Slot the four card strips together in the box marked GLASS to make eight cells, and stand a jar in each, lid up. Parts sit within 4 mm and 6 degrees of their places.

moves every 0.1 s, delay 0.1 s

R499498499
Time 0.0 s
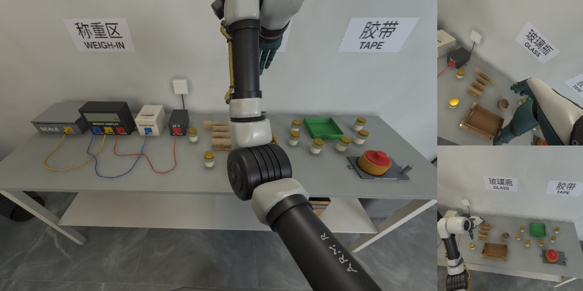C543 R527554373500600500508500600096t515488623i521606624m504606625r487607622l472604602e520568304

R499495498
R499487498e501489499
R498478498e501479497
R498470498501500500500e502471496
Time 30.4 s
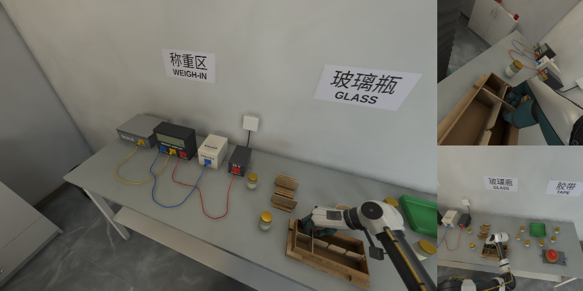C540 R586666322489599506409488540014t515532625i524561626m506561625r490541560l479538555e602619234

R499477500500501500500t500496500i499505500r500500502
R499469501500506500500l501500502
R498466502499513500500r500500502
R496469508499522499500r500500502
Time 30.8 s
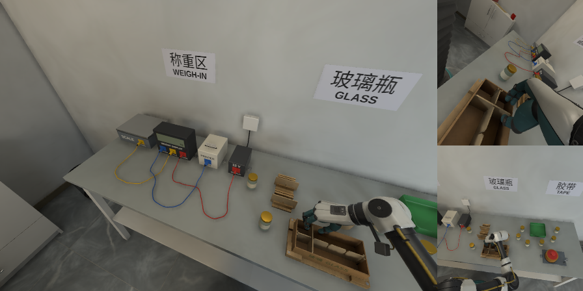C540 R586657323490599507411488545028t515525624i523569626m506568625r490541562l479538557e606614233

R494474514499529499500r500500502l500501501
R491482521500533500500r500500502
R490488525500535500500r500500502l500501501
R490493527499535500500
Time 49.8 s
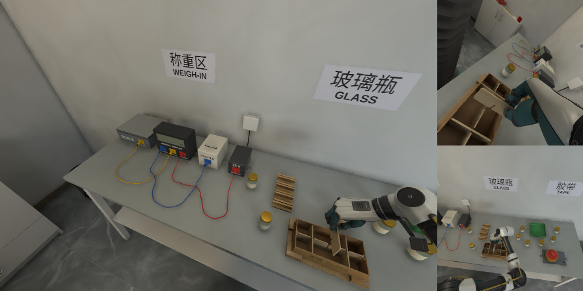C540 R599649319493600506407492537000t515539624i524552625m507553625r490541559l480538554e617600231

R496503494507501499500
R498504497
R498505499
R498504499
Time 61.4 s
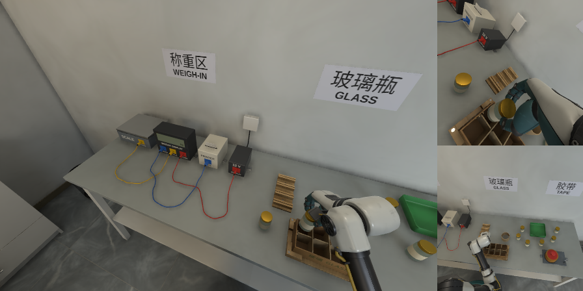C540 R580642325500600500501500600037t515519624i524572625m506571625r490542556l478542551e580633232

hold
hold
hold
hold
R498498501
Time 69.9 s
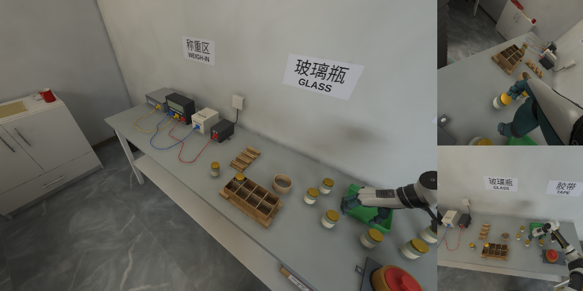C540 R619644326500600500415499552061t515509625i524585626m506585626r490540566l479539559e615599241

B481471514
B483473513
B484475511
B485476511
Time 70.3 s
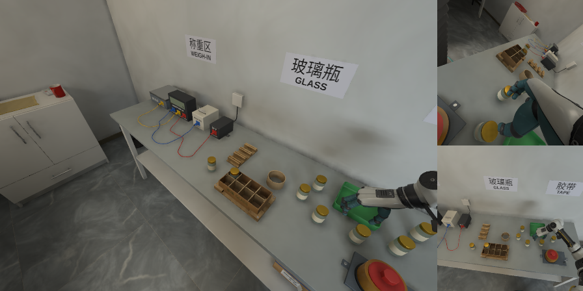C540 R619644326500600500415499552061t515509625i524585626m506585626r490540566l479539559e617599240

B486479510
B487481509
B489484507
B491486507
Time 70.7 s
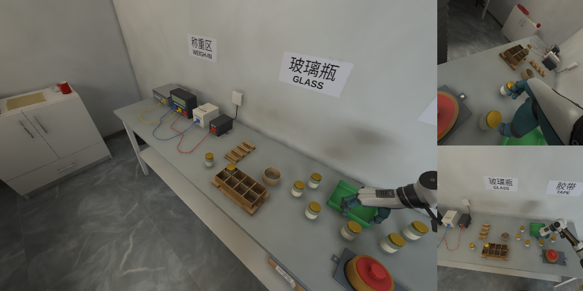C540 R619644326500600500415499552061t515509625i524585626m506585626r490540566l479539559e616599241

B493489506
B494491504
B496493503
B497496502
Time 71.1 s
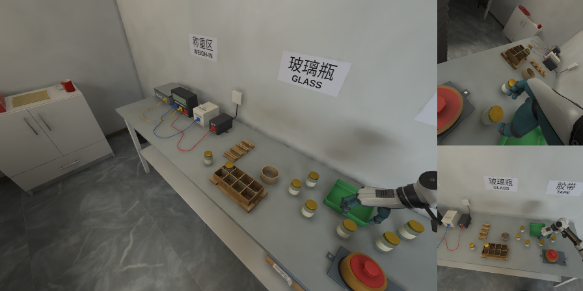C540 R619644326500600500415499552061t515509625i524585626m506585626r490540566l479539559e617599240

hold
hold
hold
hold
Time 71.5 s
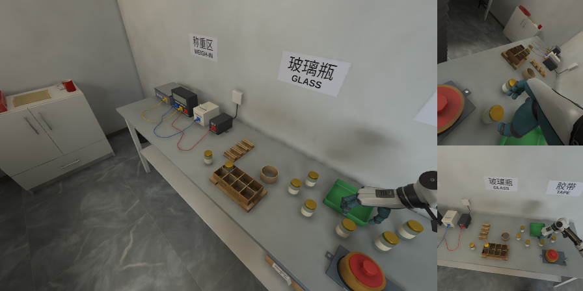C540 R619644326500600500415500552061t515509625i524585626m506585626r490540566l479539559e617599240

hold
R500507500
R500515501
R499518502
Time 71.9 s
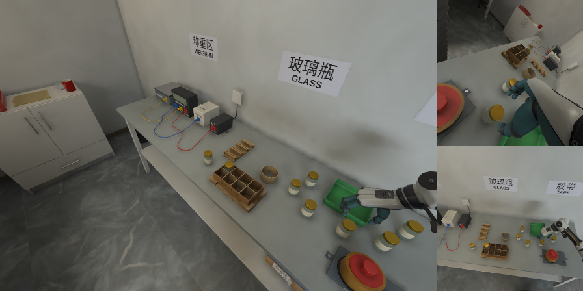C540 R619647326499600500415499552061t515509625i524585626m506585626r490540566l479539559e616601241

R499514501
R499508500
hold
hold
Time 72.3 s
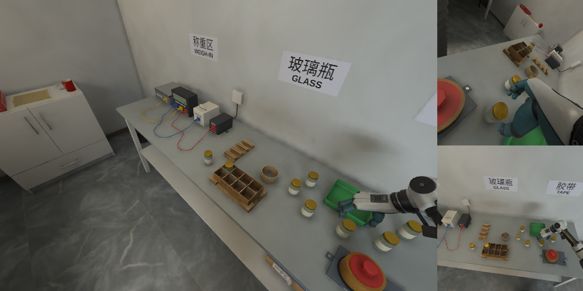C540 R619652326500600500415499552061t515509625i524585626m506585626r490540566l479539559e614603242

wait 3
R499498499
hold
R500498499
hold
R499498499
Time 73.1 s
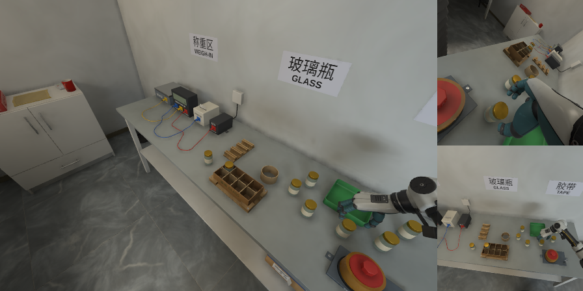C540 R620652326500600500415499552061t515509625i524585626m506585626r490540566l479539559e614603242

hold
R498501499t500504500i499496500m500495500
R497508500
R497513500t500504500i500496500m500495500
R498516500t500504500i500496500m500495500
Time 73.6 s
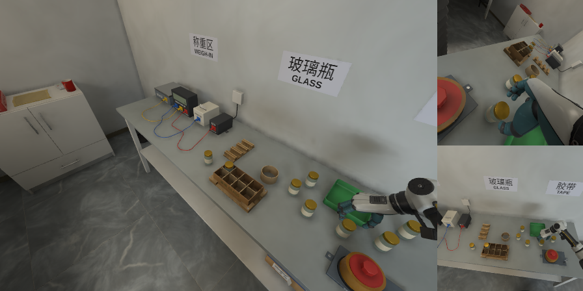C540 R619654326499600500415499552054t515512625i523582626m506581626r490540566l479539559e613604242

R499514500t500504500i500495500m500494500
R499511500t500504500i500495500m500494500
R499506499t500504500i500494500m500494500
R499502499499500499500t500504500i500494500m500494500
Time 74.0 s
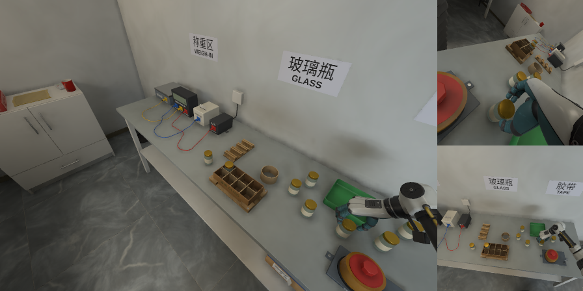C540 R619660326499600500415499552042t515517625i524575626m506573626r490540566l479539559e610608243

R499500499t500504500i500494500m500494500
Rt500501500i500498500m500499500
Rt501508499i500497499m500497499r500500499
Rt501515497i499494498m500494497r500500497l500500497
Rt501519496i499491498m500491497
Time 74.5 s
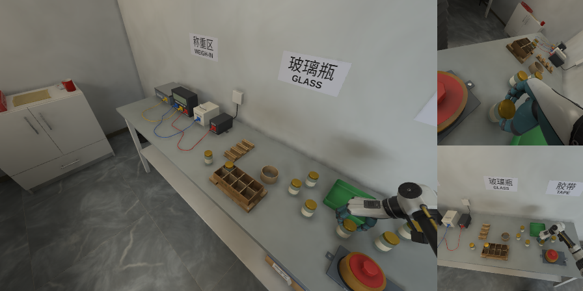C540 R619660326500600499415500552039t515517625i524572626m506571626r490540566l479539559e610608244

Rr500500497l501500497
R499493499t501518496i499490498m500490497r500500497l501501498
R499483499l501501498
R499467500r500500497l500500498
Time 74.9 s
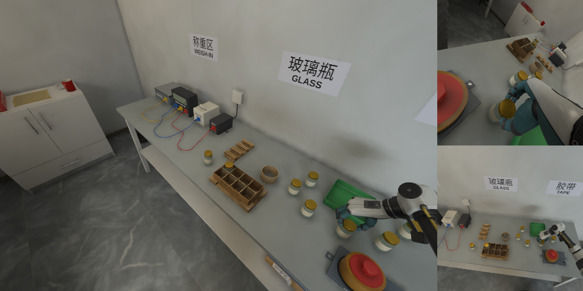C540 R619660326500600499415500552037t515519624i524572625m507571625r490540562l479540556e610608243

R498451500l500500498
R492443502r500501497l500500498
R481445506500499500500
R466458513500498501500r500501498l500501498
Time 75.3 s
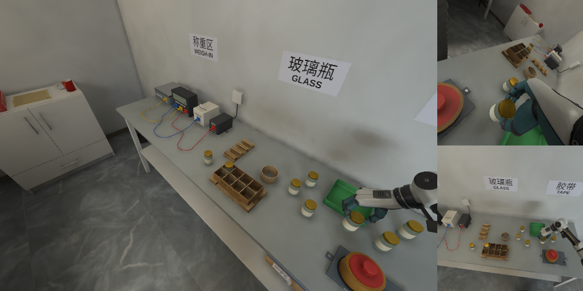C540 R618641327501600500415501552037t515519624i524571625m507571625r490541558l479540553e617598242

R452475520500498501500
R442490524500498500500
R439496525500498500500t502518496r499501499
R438498525500497500500
